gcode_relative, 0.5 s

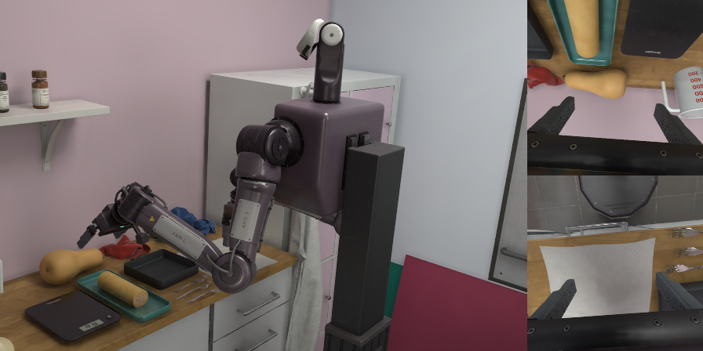R 372 -49 1001, 0 0 -100, 0 100 0, 110. L 500 385 1079, 69 7 -72, -4 100 5, 110. Base. Camera -764 1255 1708, 60 -75 -27, -77 -64 6

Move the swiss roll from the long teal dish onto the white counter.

T2 G91 G1 X2.1 Y-33.8 Z-9.8 A-1.7 B2.1 C-1.0 S110.0
